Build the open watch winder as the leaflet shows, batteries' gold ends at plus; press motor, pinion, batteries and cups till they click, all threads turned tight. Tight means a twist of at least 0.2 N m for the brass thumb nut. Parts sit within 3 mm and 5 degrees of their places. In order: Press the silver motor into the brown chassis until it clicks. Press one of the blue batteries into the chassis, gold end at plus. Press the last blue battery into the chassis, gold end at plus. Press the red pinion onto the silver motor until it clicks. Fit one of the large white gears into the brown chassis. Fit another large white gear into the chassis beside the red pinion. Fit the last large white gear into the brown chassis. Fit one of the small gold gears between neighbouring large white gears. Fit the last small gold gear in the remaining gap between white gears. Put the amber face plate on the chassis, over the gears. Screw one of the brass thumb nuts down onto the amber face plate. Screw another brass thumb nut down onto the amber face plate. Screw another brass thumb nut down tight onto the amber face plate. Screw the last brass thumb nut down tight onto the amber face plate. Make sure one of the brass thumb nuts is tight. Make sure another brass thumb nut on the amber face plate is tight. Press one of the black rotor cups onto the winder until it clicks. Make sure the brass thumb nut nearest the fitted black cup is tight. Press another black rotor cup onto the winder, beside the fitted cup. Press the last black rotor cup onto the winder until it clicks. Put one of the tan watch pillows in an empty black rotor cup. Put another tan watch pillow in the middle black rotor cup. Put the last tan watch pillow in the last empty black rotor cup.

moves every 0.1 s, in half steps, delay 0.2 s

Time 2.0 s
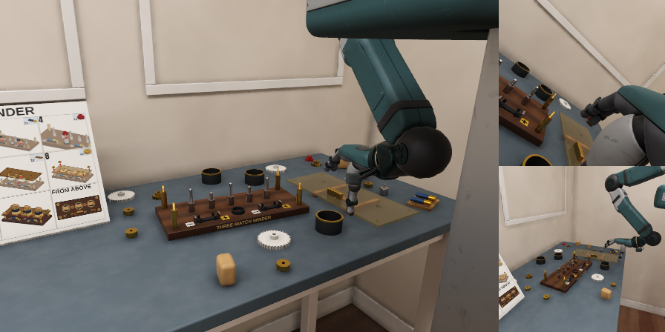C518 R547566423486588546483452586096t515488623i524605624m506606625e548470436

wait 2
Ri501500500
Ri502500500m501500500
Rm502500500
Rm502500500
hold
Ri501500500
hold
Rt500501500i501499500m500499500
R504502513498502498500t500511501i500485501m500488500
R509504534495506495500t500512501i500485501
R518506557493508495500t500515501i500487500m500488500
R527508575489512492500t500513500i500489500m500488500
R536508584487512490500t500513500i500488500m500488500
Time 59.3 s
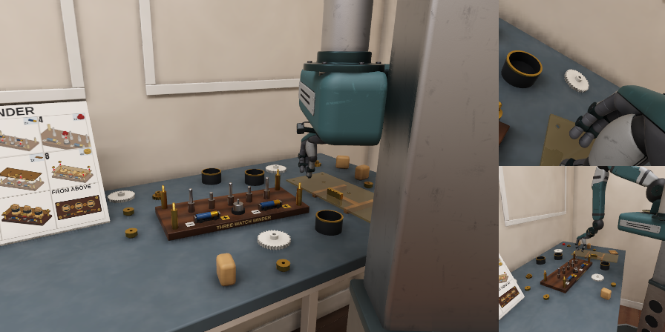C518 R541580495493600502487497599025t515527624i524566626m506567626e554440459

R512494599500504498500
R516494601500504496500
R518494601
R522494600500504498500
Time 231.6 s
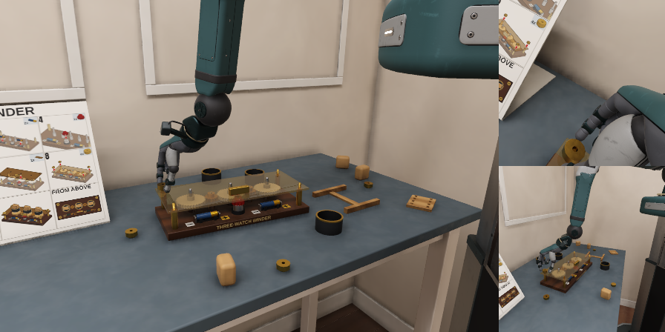C518 R449575450473595488448496586018t514523625i515570626m506543573e499441420

R500500500503494497500m500500501
R498500499511482491500
R496500499515474486500
R495498496515472484500
R497498497517472484500
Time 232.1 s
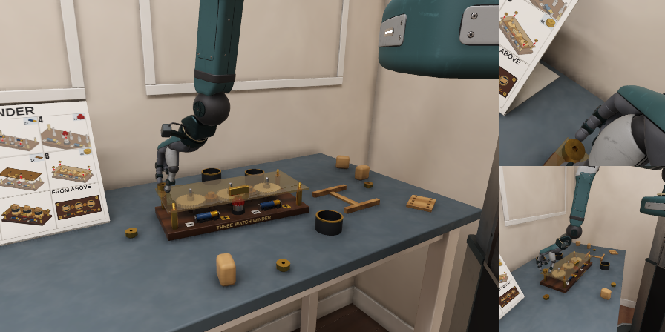C518 R449575450480598491439494579018t515524625i515570626m506543574e499441419

R497500497517472484500
R497500497515472484500
R497500497515472484500
R497500497515472486500
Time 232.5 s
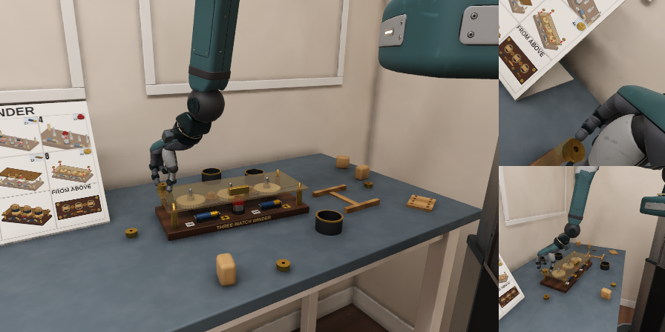C518 R449575450493600501423494564018t515524625i515570626m506543574e498440418

R497500497515472486500
R499500498512480489500
hold
hold
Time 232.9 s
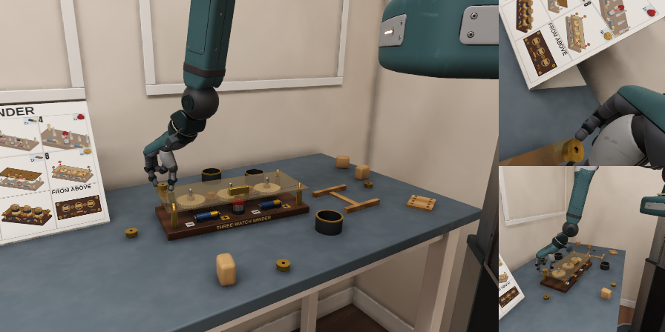C518 R449575449502599511412497548018t515524625i515570626m506543574e498439417

R498500499500500500500t500502500i500497500
Rt500505500i500493500
R500500500t500505500
Rt500505500i500493500
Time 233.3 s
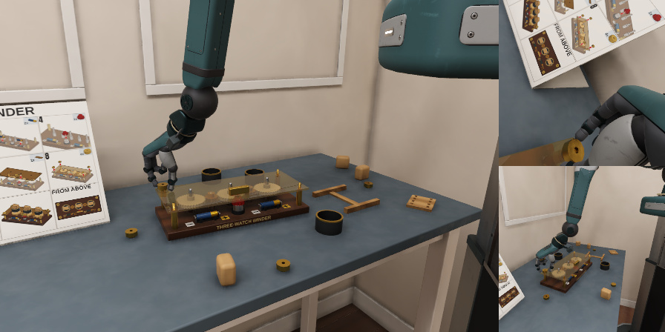C518 R448575449502599511412497547015t515525625i515567626m506543574e497439417

Rt500505500i500498500
Rt500507498i501490497
Rt502520493i504477491m500500497
Rt504532486i507466483
Rt504534485i507465482m500500497
Rm500500497
Rt503534485i507465483m500500497
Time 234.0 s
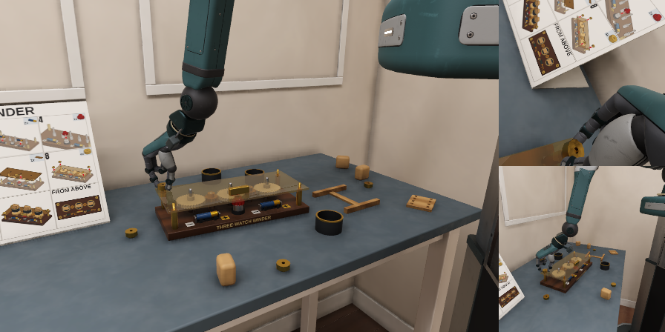C518 R448575450502599511412497547007t516530624i515562625m506544571e497439417

Ri507465482m500500497
Rm500500497
hold
R500498500495506503500m500500497
R501498502490516507500
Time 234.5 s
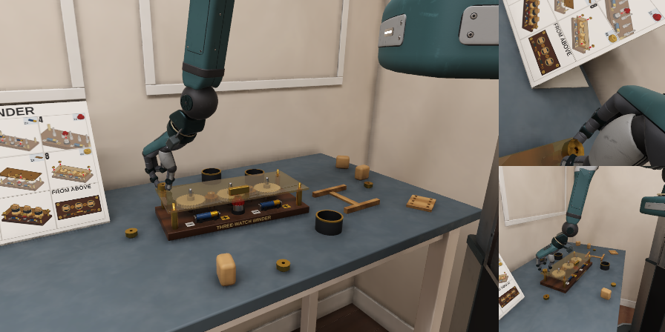C518 R448575450502599511412497547007t516530624i515563625m506544567e497439417

R501498502486522511500m500500497
R501498502485524510500
R503498503484526512500
R505500504483528514500t507534485m500501499
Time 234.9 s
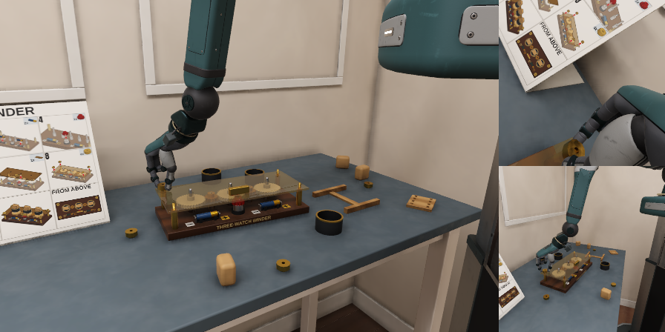C518 R448575449497600502420496560007t513531624i516562625m506544564e498440418

R505500504485528514500
R505500504485526514500
R505500504487526515500
R507500504487524515500t512533485
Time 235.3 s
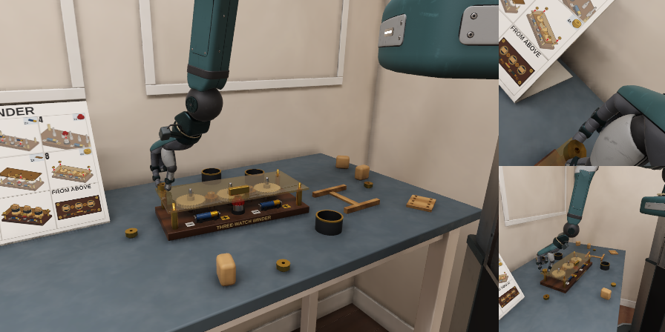C518 R448575449486599492434496575007t509531624i516562626m506545563e498440419

R507500504489524516500
R507500504489524517500
R507500504492520514500t516533485
R507500504496510507500
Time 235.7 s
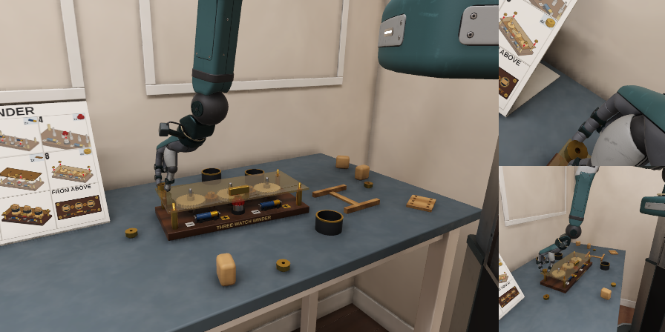C518 R448575449473595487448497586006t507532623i517562626m506545563e499441419

R505500504
Rt518533485i505465482
Rt517531487i505466483
Rt509516496i501483494
Rt500499500i499500500
Rt500498500i500502500
Rt500496500i500504500
Rt503493500i500507499m500499503
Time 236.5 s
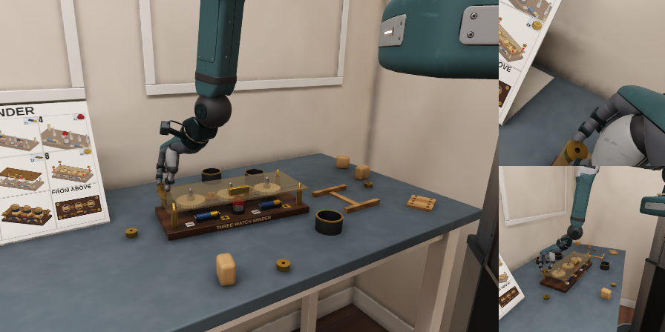C518 R448574450469594487452497588008t506531623i517564626m506545563e499442420

Rt507492501i499507499m500499507
Rt509493501i498504499m500498507
Rt507497501i499500500m500500506
Rt503501500m500500505
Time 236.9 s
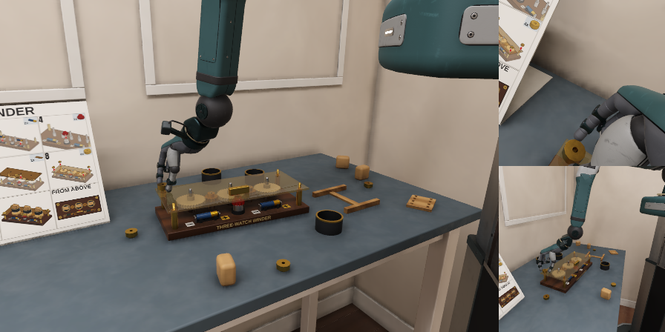C518 R449575450469594487452497588018t511523623i516571625m506543568e499442420

Rt500502500
hold
hold
R498500499506490493500i499500500
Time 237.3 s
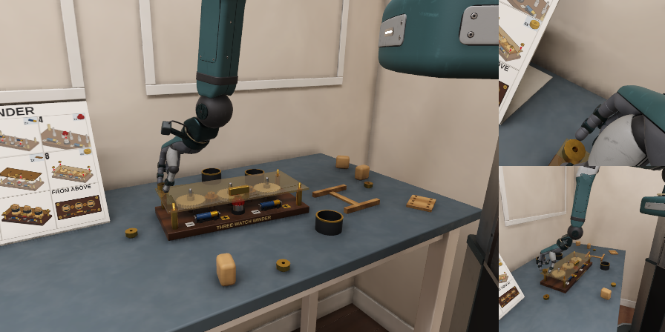C518 R449575450469594487452497588018t515523624i516570625m506543574e499442420

R497498497514478487500
R497498497517472484500
R496498499517472484500
R496498499515474484500
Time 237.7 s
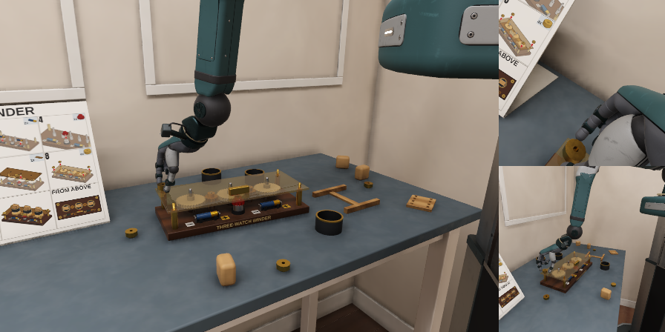C518 R449575450478597491441494580018t515523624i515570625m506543574e499441419

R497498497515474484500
R497500497517472484500
R497500497517472484500
R497500497515474486500
